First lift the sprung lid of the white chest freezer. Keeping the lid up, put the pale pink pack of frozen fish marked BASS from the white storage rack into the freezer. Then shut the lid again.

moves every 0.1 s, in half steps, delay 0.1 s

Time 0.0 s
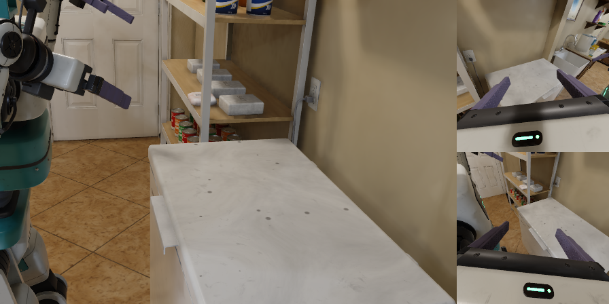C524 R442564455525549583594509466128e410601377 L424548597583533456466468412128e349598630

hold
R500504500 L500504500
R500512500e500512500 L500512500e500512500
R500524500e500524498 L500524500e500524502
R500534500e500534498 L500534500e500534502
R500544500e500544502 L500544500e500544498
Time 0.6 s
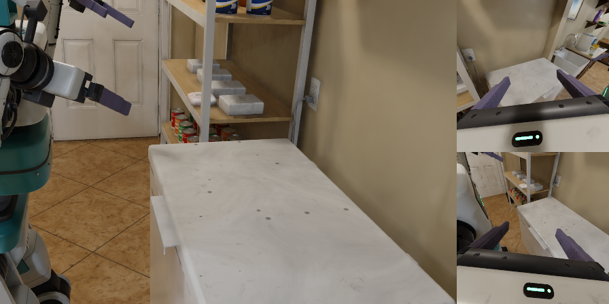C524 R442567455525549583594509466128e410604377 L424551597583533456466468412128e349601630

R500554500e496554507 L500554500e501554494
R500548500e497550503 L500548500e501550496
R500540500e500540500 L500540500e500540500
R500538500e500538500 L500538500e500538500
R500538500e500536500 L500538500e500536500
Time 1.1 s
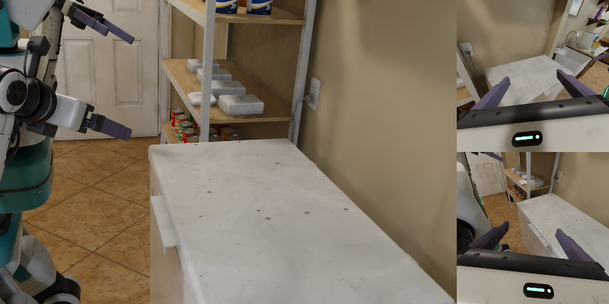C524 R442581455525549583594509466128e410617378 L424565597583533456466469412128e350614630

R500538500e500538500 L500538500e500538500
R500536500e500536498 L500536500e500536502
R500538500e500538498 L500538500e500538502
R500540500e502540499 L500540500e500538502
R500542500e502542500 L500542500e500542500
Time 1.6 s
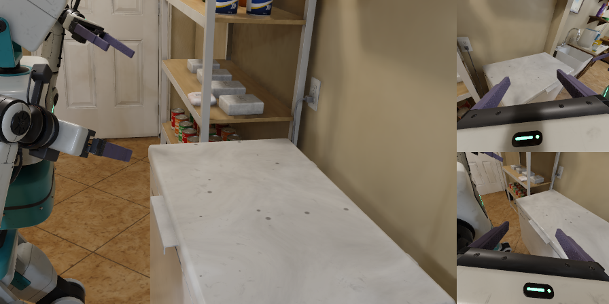C524 R442592455525549583594509466128e409628378 L424576597583533456466468412128e350625630

R500542500e500540500 L500540500e500542500
R500542500e498540500 L500542500e500542500
R500540500e500540500 L500542500e500542500
R500538500e502538500 L500538500e500538500
R500532500e503530497 L500532500e499530504
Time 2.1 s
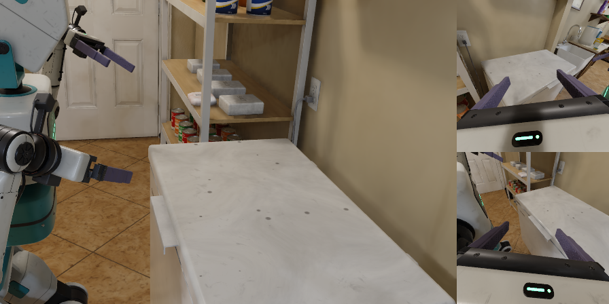C524 R442603455525549583594509466128e410639378 L424587597583533456466468412128e350637630

R500520500e504520493 L500520500e498520508
R500508500 L500508500
hold
hold
hold
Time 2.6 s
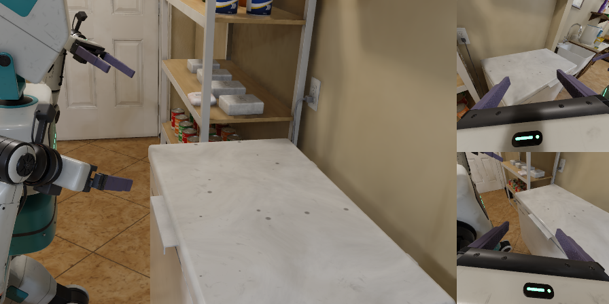C524 R442607455525549583594509466128e410644377 L424591597583533456465468412128e350641631

hold
R504516499506504508460
R510532500512508517460
R516542502517508524460
R518546500518510527460
R518548500520512527460
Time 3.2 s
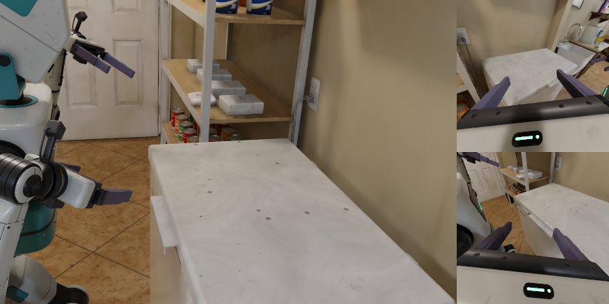C524 R444613455524545586590522463103e406652381 L424591597583533456465468412128e350641630

R518550500520512527464
R518550502520512527500
R517548506520512527500
R516546510518512527500
R515546514518512527500
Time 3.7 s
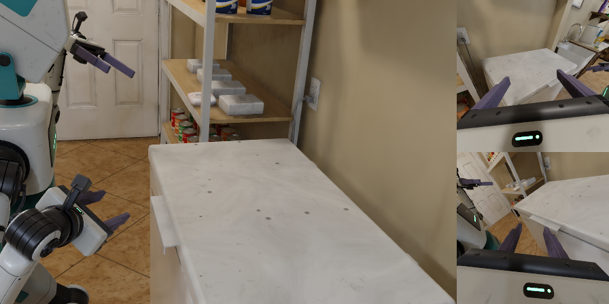C524 R449626456523533592576552462052e393667393 L424591597583533456466468412128e350641630

R514548520520510527500
R513548524520510527500
R513548525518512527500
R512548529518512527500
R510548535520512527500
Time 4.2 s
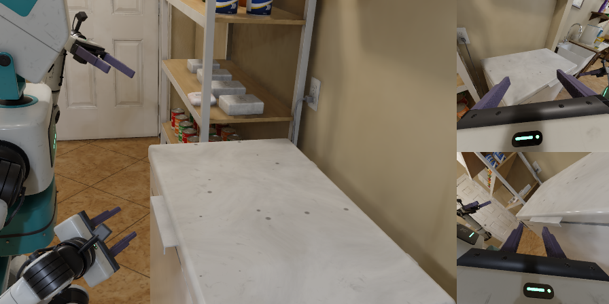C524 R453639462525521594556577468052e380675405 L424591597583533456466468412128e350641630

R510548537520512527500
R507548539518512527500
R507548541518512527500
R509548543520512527500
R509550543520510527500
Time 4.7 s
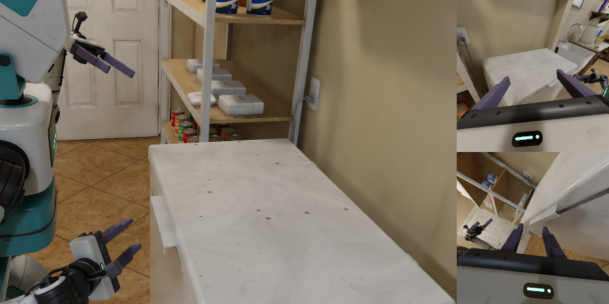C524 R456652472532510594530593480052e367678421 L424591597583533456466468412128e350641630

R507550543518510527500
R507546541516510526500
R506540534515510524500
R506532526512508519500e477492519
R505518515508504510500e485492492
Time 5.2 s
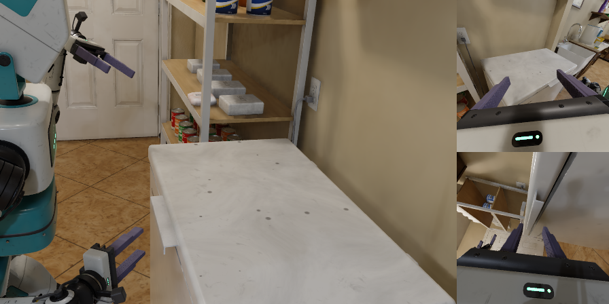C524 R458664483538502592507600495052e359677435 L424591597583533456466468412128e350641630

R501508504e494494482
R500502500500500502500e496496489
Re499498496
hold
hold
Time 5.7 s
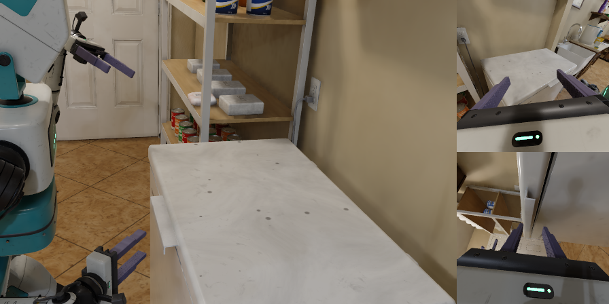C524 R459668486541500591500600500052e357676434 L424591597583533456466468412128e350641630

R522490501
R546480505
R558480507
R555486509
R547492509
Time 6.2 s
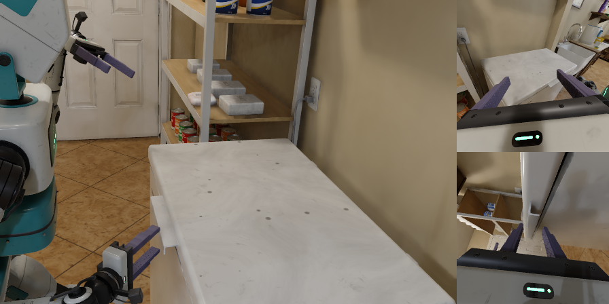C524 R468664487541500591500600500052e366680431 L424591597583533456466468412128e350641630

R537500509
R521500505
hold
hold
hold
R500500500500502500460
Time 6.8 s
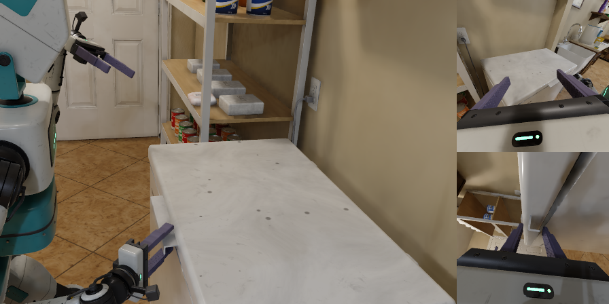C524 R475664488541500591500600500052e374683430 L424591597583533456466468412128e350641630

R500500500500500500460
R498500501500500500460
R498500500500500500460
R500500500500500500473
hold
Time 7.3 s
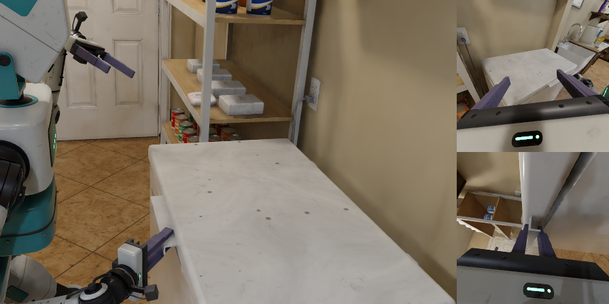C524 R475663488542500591500600500024e374682430 L424591597583533456466468412128e350641630

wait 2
R500492500
R500474500499500504500
R504444501499500506500e526504484 L505504513502498500500
R508418502498500508500e547506476 L512512536504494501500
R512402503498500508500e568504464 L521520558503490503500
R518390504499500506500e589500461 L528524572505488503500
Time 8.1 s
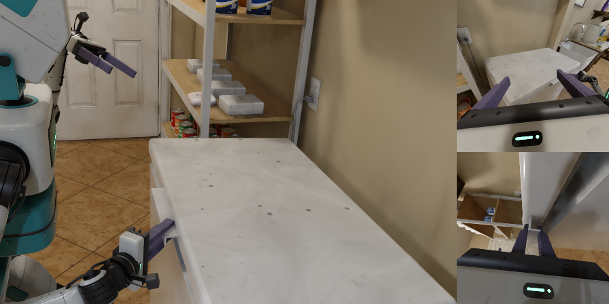C524 R475657488542503591496600499024e379683427 L425592599584534457467469411128e349642630

R523386505499500504500e610494460 L531528579507486504500
R527388506499500504500e626484461 L532530583509484504500
R533392508499502506500e634472463 L532530583510484502500
R537392509499504506500e639458467 L532528583508484502500
R543394508497510503500 L534528584507486504500
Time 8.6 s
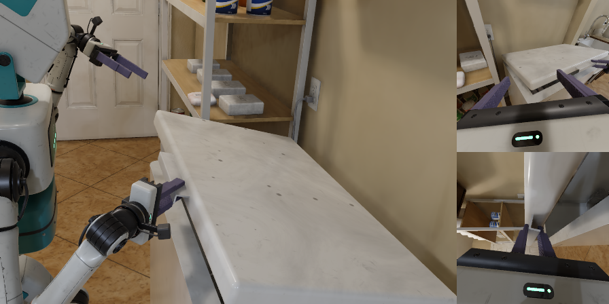C524 R481627490541511591484599495024e409679415 L434600622587539471480475405128e348642630

R548396507495516505500 L534528584507486504500
R554398508495522503500 L532528585507484504500
R558406507492530498500 L530528585507484504500
R564402507491536496500e603398509 L532526583510484502500
R570408506488538497500 L534528586510484502500
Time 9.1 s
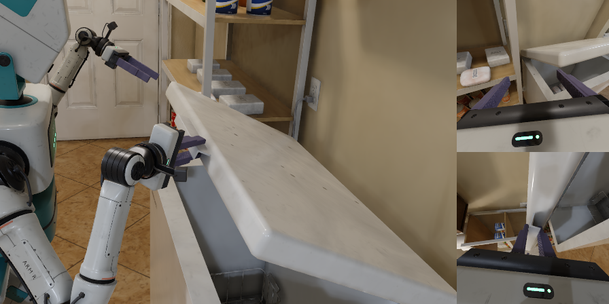C524 R492602493548520585473596492024e444656408 L443607645589544486493481402128e347639631

R575410505488538499500 L532528585507484504500
R577416504487538503500 L532526583507484504500
R583418505487538503500 L534526582508486502500
R585424503485538501500 L534528582508486502500
R587430504485534503500 L534526582508484502500
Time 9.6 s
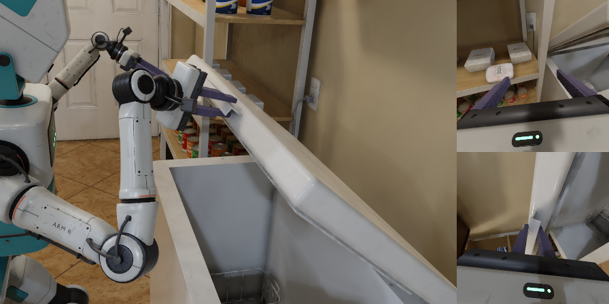C524 R507580496567531567467594490024e466623419 L451614666588547500506488401128e347632634

R589434504485534505500 L534524582510484502500
R589440504485532505500 L533524578507486504500
R587448506485530505500 L530522575507486504500
R587452506486526507500e488406553 L525518569508486502500
R589456506486524507500e479410555 L523516559506488499500
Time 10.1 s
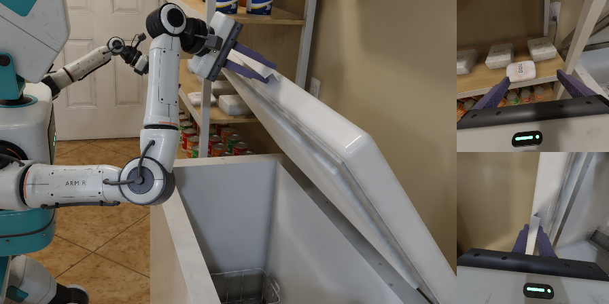C524 R529559501581542540459590488023e470596436 L460623691585550516521497402128e350620637

R585462505488520507500e474420566 L521514542504492501500
R573472505490516506500e471436563 L513506522
R556484499493512503500e477454548 L507500506
R532496493e488480524
R517506490498506501500e495496505 L502498499
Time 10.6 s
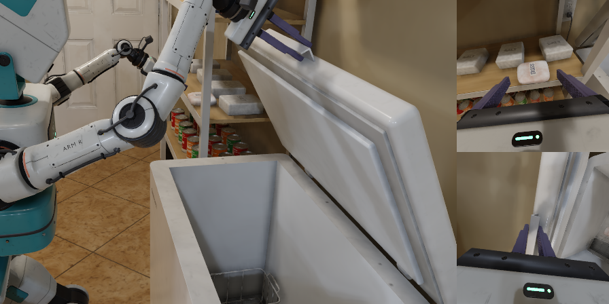C524 R546548505583549527453587486023e464575452 L464626701584550523526500404128e358622637

hold
hold
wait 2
L503498497
hold
hold
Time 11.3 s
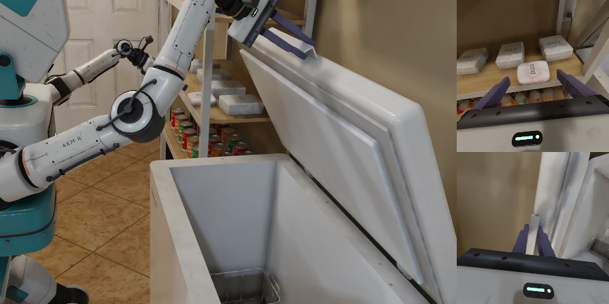C524 R548547505583549525453587486023e463574453 L464626700584550523526500404128e358622637

L525516506
L551534512500498500500
L564546515
L562548516
L558548514
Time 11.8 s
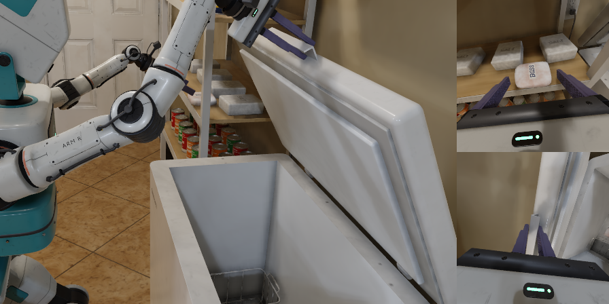C524 R548547505583549525453587486023e463574453 L473632703583550523527499404128e368625636

L549544511
L537536511
L527526506
L516514504
hold
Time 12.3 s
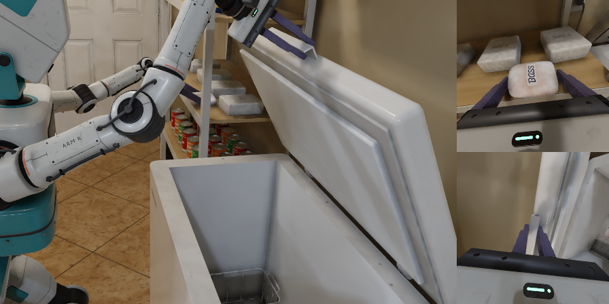C524 R548547505583549525453587486023e463574453 L484643706583550523527500404128e382626633

hold
hold
L500502498500500500482
hold
hold
hold
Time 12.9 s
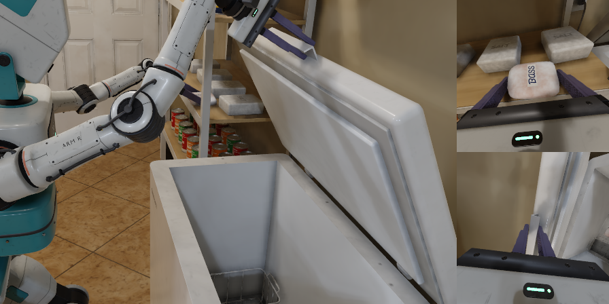C524 R548547505583549525453587486023e463574453 L485643706583550524528500404128e382627633

hold
hold
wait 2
L499484498
L495464497
L487444495
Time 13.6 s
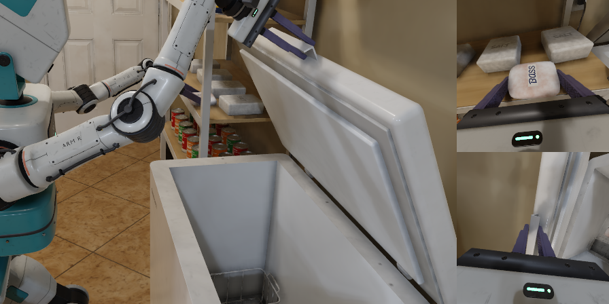C524 R548547505583549525453587486023e463574453 L485643706583550524527500404123e382626633

L477444493
L485464494
L497486497
hold
hold
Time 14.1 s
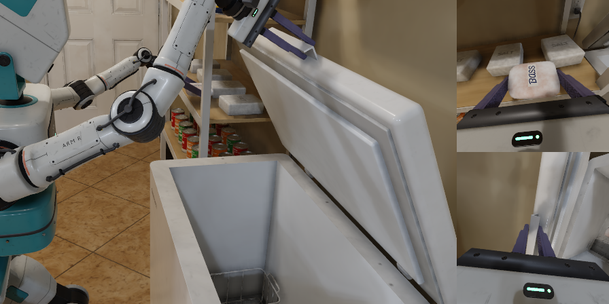C524 R548547505583549525453587486023e463574453 L481633705583550524528500404123e379623635

hold
Le493494503
Le486484507
hold
Le487486505
Le484480507
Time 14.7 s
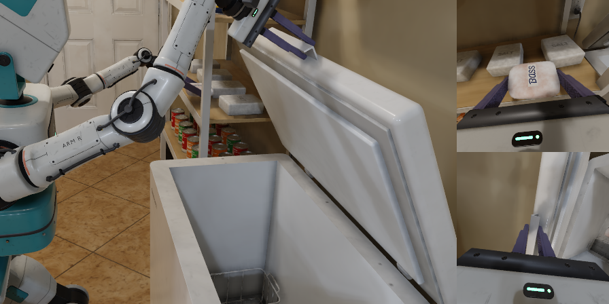C524 R548547505583549525453587486023e463574453 L481633705583550524528500404123e377621636

Le485482505
L492498492
L473500475500502500500e440494509
L455504455501504502500
L446508432
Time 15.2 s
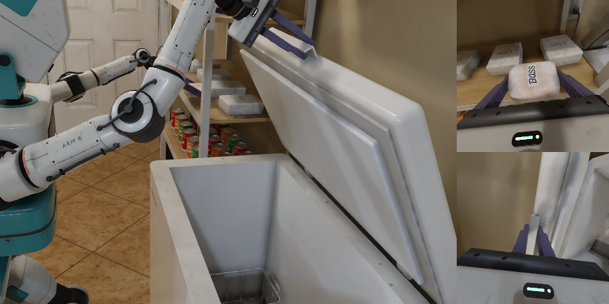C524 R548547505583549525453587486023e463574453 L480633704583550524528500404123e369618637

L446512414501506504500
L453512403501508504500
L457512400499506504500
L462514399499506506500
L471514397499506506500
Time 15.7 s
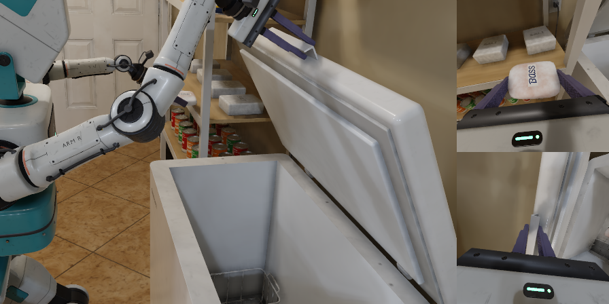C524 R548547505584549525453587486023e463574453 L466636683583552521524502403123e340605635

L483514396501506504500
L496518394501506504500
L510520396501506506500
L524520397501506506500
L536522399501508506500
